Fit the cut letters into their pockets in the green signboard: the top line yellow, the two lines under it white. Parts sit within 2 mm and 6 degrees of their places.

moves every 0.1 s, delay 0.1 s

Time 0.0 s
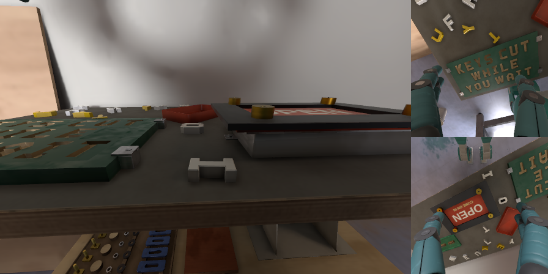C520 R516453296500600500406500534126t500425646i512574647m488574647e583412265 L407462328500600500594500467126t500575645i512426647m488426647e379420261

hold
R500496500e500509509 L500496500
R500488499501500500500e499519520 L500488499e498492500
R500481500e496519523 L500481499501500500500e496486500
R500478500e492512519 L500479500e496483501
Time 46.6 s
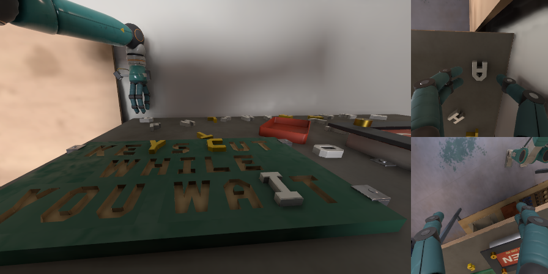C520 R633496228500600500406500533126t500425646i512574647m488574647e616442155 L438520383500600500493500600060t500540646i512462646m488463647e410465314

L501511500500499500500
L501515500t500495500i500505500m500505500
L501516501500499500500t500495500i500505500m500505500
L500514501500499500500t500495500i500505500m500505500
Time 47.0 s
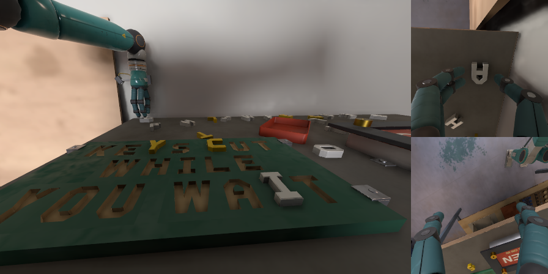C520 R633496228500600500406500533126t500425646i512574647m488574647e616442155 L438525383500600500492500600051t500535646i512466647m488467647e410467314

L500511500t500495500i500505500m500505500
L500507500t500495500i500505500m500505500
L500504500t500495500i500505500m500505500
Lt500495500i500505500m500505500
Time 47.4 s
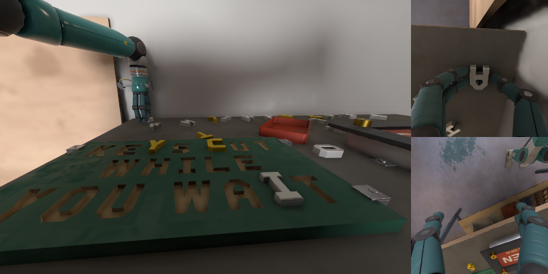C520 R633496228500600500406500533126t500425646i512574647m488574647e616442155 L438529383500600500492500600039t500529646i512472647m488473647e411469314

Lt500495500i500505500m500505500
Lt500495500i500505500m500505500
Lt500499500i500505500m500502500
Lt500496499i500502499m500503499
Lt500491497i500505498m500506498
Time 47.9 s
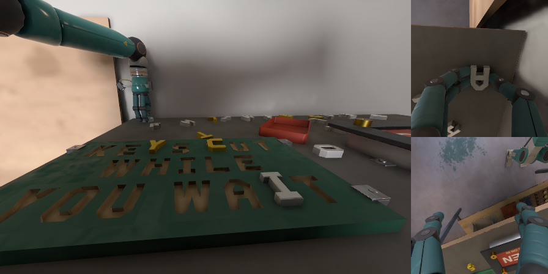C520 R633496228500600500406500533126t500425646i512574647m488574647e616442155 L438529383500600500492500600031t500525646i512477647m488477647e411469314

L500498500t500486495i500508497m500510497
L500488500t500486495i500509497
L501476499500501500500i500510498m500511497
L504470494500507500500i500510497
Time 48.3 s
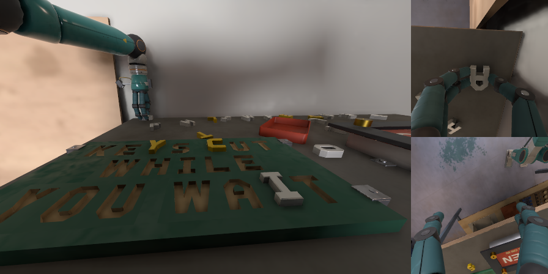C520 R633496228500600500406500533126t500425646i512574647m488574647e616442155 L438525383500600500492500600029t500523645i512477646m488477647e411468314

L508472488500515500500
L513477481500525500500
L518484474500534500500
L521492470500539500500
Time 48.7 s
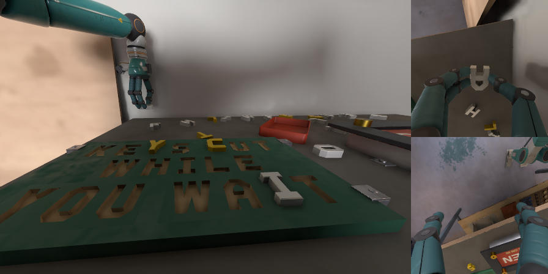C520 R633496228500600500406500533126t500425646i512574647m488574647e616442155 L442514377500600500520500598029t500523645i512477646m488478647e407463312

L521498468499540500500
L521500468499541500500
L522501468500541500500
L522500468500541500500
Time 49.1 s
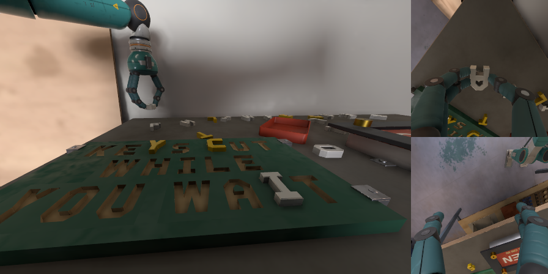C520 R633496228500600500406500533126t500425646i512574647m488574647e616442155 L452513363499600500573500569029t500523645i512477646m488478647e402462309

L522500468499541500500
L521500468499541500500e497498498
L521500468499541500500e499496499
L521499468500541500500
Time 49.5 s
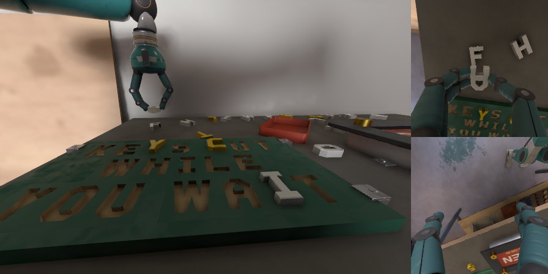C520 R633496228500600500406500533126t500425646i512574647m488574647e616442155 L461513350499600500599501514029t500523645i512477646m488478647e400461308

L522499468500541499500
L522501468499541500500
L522500468499541500500
L522500468500541500500
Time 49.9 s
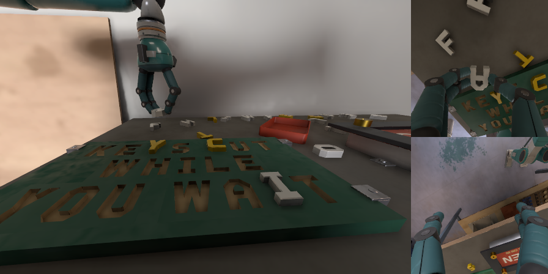C520 R633496228500600500406500533126t500425646i512574647m488574647e616442155 L470513337499600500592501461029t500523645i512477646m488478647e401461309

L521500468500541500500
L521500468499542500500
L521500468499541500500e515501508
L522500468500541499500
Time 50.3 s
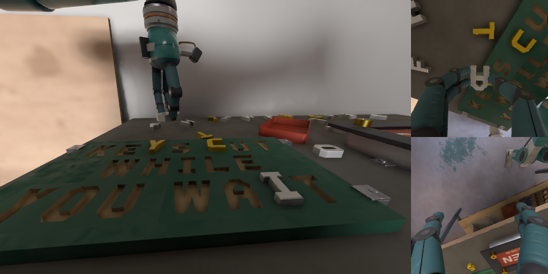C520 R633496228500600500406500533126t500425646i512574647m488574647e616442155 L480513322499600500545501411029t500523645i512477646m488478647e406463312

L522500468500541499500
L521499468500541500500
L521500468500541500500
L522500468500541500500
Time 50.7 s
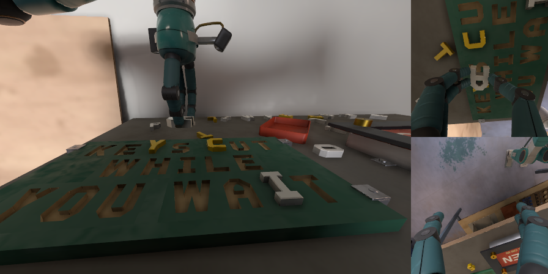C520 R633496228500600500406500533126t500425646i512574647m488574647e616442155 L488513310500600501492501400029t500523645i512477646m488478647e415464316

L522500468500541500500e531503509
L521500468499541500500e534502507
L521500468499541500500e536504506
L521502468500541500500e537506505
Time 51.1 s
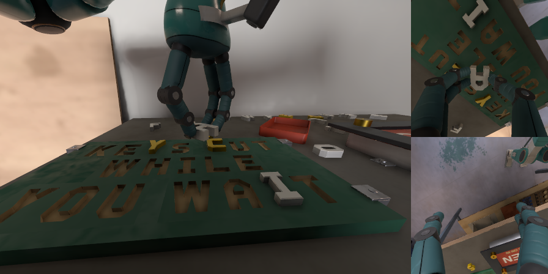C520 R633496228500600500406500533126t500425646i512574647m488574647e616442155 L499513294500600500430500429029t500523645i512477646m488478647e428466320

L521506469500540499500e537507503
L519509472500536499500
L515511477499530500500
L510510485500520500500
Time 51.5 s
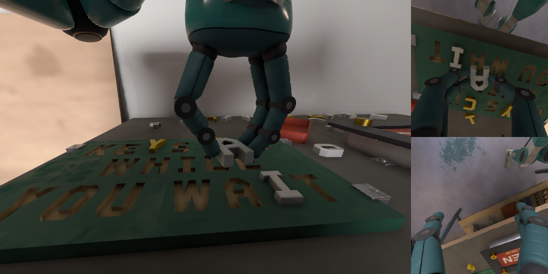C520 R633496228500600500406500533126t500425646i512574647m488574647e616442155 L507515283500600500404500472029t500523645i512477646m488478647e444469321

L505509492500510500500
L501505497
L500502500
hold
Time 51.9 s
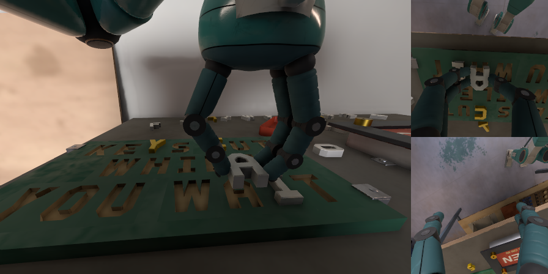C520 R633496228500600500406500533126t500425646i512574647m488574647e616442155 L510519279500600500400500492029t500523645i512477646m488478647e450472321

hold
hold
L500504500
L500508500500501500500
L500509499
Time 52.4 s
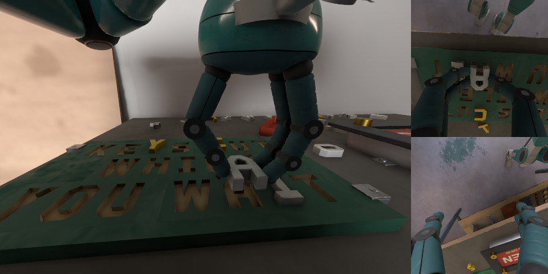C520 R633496228500600500406500533126t500425646i512574647m488574647e616442155 L510520279500600500400500491029t500523645i512477646m488478647e449472321

L500508500
L500508500501500500500
L500508500
L500507500
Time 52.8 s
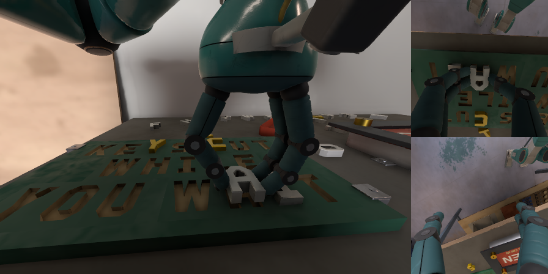C520 R633496228500600500406500533126t500425646i512574647m488574647e616442155 L510524279500600501400500492029t500523645i512477646m488478647e449475321

L500505500
L500504500
L500503500
hold
hold
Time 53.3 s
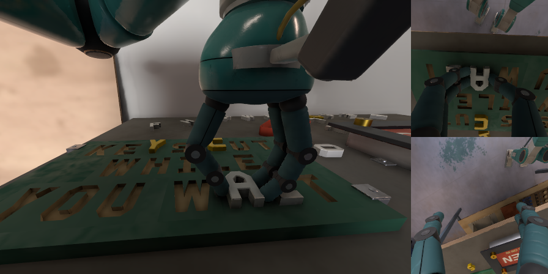C520 R633496228500600500406500533126t500425646i512574647m488574647e616442155 L510526279500600501400500492029t500523645i512477646m488478646e449476321

hold
L500502500t500494499i500505499m500506499
L500501500t500499500i500501500m500501500
L500499500t500502500i500498500m500498500
L500498500t500503500i500497500m500497500
L500496500t500503500i500496500m500496500
L500494500i500497500
L500493500t500502500
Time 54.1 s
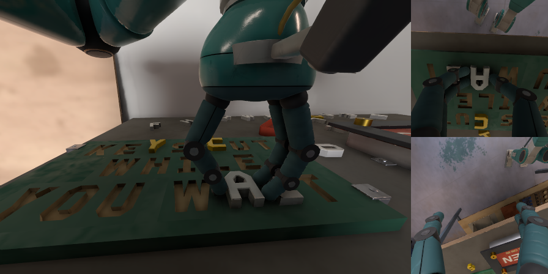C520 R633496228500600500406500533126t500425646i512574647m488574647e616442155 L510525278500600501400500492035t500527645i512474647m488475647e450476321

L500494500
Lm500499500
hold
hold
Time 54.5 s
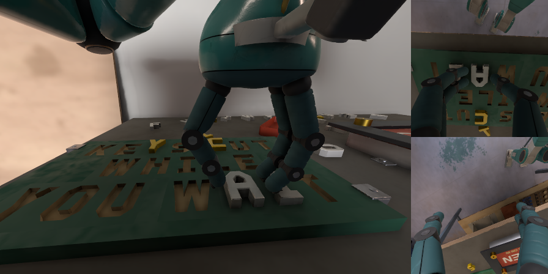C520 R633496228500600500406500533126t500425646i512574647m488574647e616442155 L510522278500600501400500492038t500528645i512472647m488473647e450474321

L500499501t500492500i500508500m500509500
Lt500488500i500512500m500513500
L499498500t500488500i500512500m500513500
L499498500t500497499i500502499m500503499
L500499501t500489496i500509497m500509497
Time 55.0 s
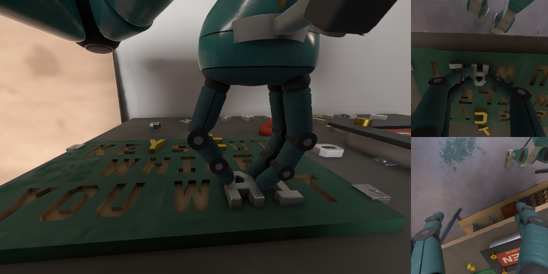C520 R633496228500600500406500533126t500425646i512574647m488574647e616442155 L510522279500600501400500492017t500517646i512483647m488484647e450474321

Lt500498499i500502499m500502499
L500500500499499501500t500489497i500509498m500509498
L500500500t500484493i500513496m500513495
L500501501t500502502i500499501m500500501
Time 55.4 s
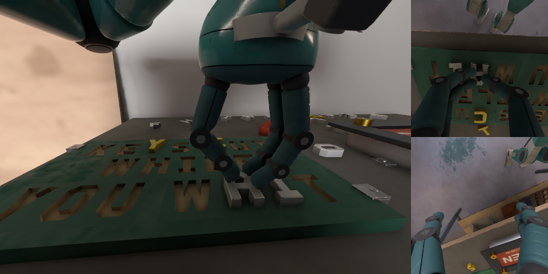C520 R633496228500600500406500533126t500425646i512574647m488574647e616442155 L510522279499600500400499491003t500510643i512489645m488490645e449474321

Lt500502502i500499501m500500501
L500502500t500509505i500495503m500494503
L500502500
L500502500
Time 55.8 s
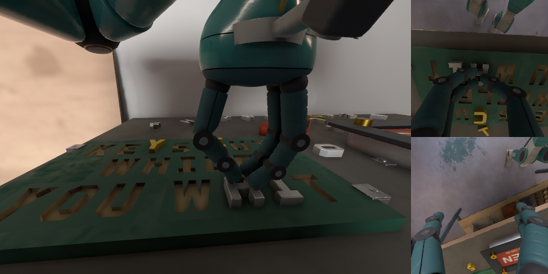C520 R633496228500600500406500533126t500425646i512574647m488574647e616442155 L510522279499600500400499491004t500511645i512489646m488490646e449474321

L500503500
L500506500
L500509500t500501500
L500509500
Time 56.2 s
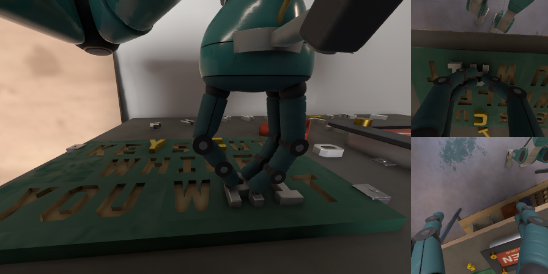C520 R633495228500600500406500533126t500425646i512574647m488574647e616442155 L510523279499600500400499491007t500512645i512488646m488489646e449475321

L499509500m500499501
L499506500t500501501i500499501
L499503500m500498501
Lt500502501
Lt500502501
Lm500497501
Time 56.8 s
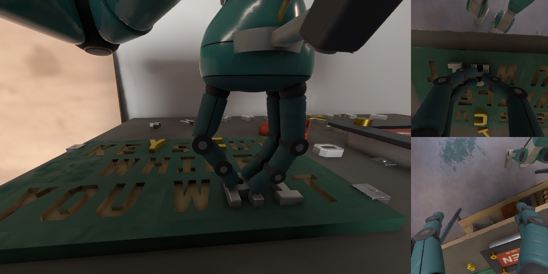C520 R633496228500600500406500533126t500425646i512574647m488574647e616442155 L510523279499600500400499491007t500513645i512488646m488489646e449475321

Li500498501
L499501500t500507502i500493501m500492501
L499493500t500518501i500483501m500482501
L498483502500499500500t500528500i500473500m500472500
L493476510500495500500t500520499i500479499m500479499
L485476519500490500500t500509499i500489499m500490499
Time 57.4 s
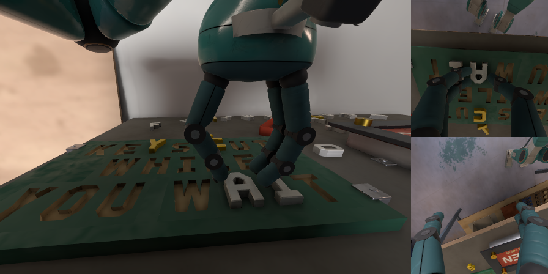C520 R633495228500600500406500533126t500425646i512574647m488574647e616442155 L509520280499600500400499491037t500528646i512474647m488474647e449473321

L473481532500483500500i500498500
L463487541500478500500m500501500e441485494
L455491544500475500500i500501500
L450492544501473500500
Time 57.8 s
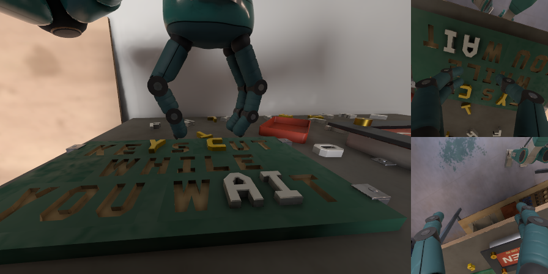C520 R633496228500600500406500533126t500425646i512574647m488574647e616442155 L501512290500600500404500472057t500537645i512464647m488463646e431466320

L446493540500473500500
L444493537500473500500
L442493533500473501500
L440493530501473501500e449476457
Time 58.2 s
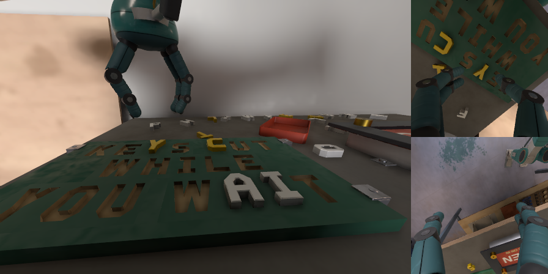C520 R633496228500600500406500533126t500425646i512574647m488574647e616442155 L479509307500600500422500437056t500537645i512465647m488464646e401461309

L438493526501473500500e455473452
L436493523500473500500e461472449
L435493518500474500500
L435493514500473501500
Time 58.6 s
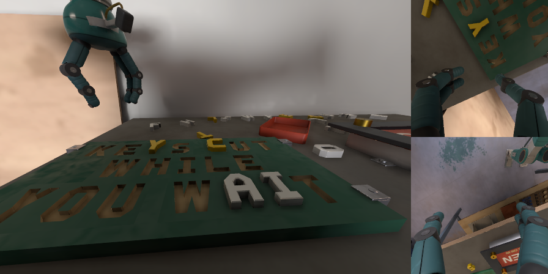C520 R633496228500600500406500533126t500425646i512574647m488574647e616442155 L449505320500600500458500409056t500537645i512465647m488464646e381450288

L434493510500473501500
L433493507501473501500e489474452
L432493502501473501500e493478455
L433493498500474500500
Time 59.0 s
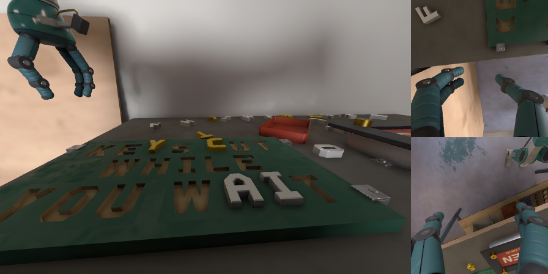C520 R633496228500600500406500533126t500425646i512574647m488574647e616442155 L420502325500600500498500400056t500537645i512465647m488464646e374438266

L433492494500474500500
L434493490500473500500
L435493485500473501500
L437493482500474501500e502492474
